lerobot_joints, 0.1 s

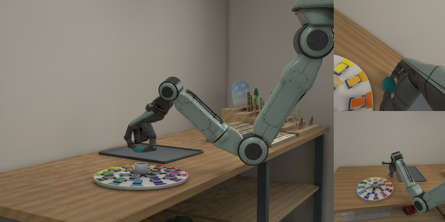R joints -30 23 110 -21 -100 25, 613 241 55, 1 -1 -100, 100 -8 1, 27, tips 22 25 129, 22 87 130, 8 54 75, -13 51 67. Torso joints 544. Base. Camera -444 1566 364, 58 -81 -10, -82 -58 0
{"j1.pos": -29.8, "j2.pos": 22.8, "j3.pos": 110.2, "j4.pos": -20.8, "j5.pos": -100.1, "j6.pos": 24.6, "grip.pos": 23, "thumb_x.pos": 22.4, "thumb_y.pos": 25.1, "thumb_z.pos": 128.8, "index_x.pos": 22.2, "index_y.pos": 87.4, "index_z.pos": 130.0, "middle_x.pos": 8.3, "middle_y.pos": 54.5, "middle_z.pos": 75.3, "ring_x.pos": -13.3, "ring_y.pos": 50.7, "ring_z.pos": 67.3, "t1.pos": 543.8, "forward.pos": 0.0, "left.pos": 0.0, "turn_left.pos": 0.0}

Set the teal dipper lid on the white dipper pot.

{"j1.pos": -34.5, "j2.pos": 21.9, "j3.pos": 113.2, "j4.pos": -19.6, "j5.pos": -102.0, "j6.pos": 23.0, "grip.pos": 10, "thumb_x.pos": 22.7, "thumb_y.pos": 31.3, "thumb_z.pos": 127.2, "index_x.pos": 23.1, "index_y.pos": 80.8, "index_z.pos": 128.3, "middle_x.pos": 8.4, "middle_y.pos": 54.5, "middle_z.pos": 75.2, "ring_x.pos": -13.3, "ring_y.pos": 50.7, "ring_z.pos": 67.2, "t1.pos": 543.8, "forward.pos": 0.0, "left.pos": 0.0, "turn_left.pos": 0.0}
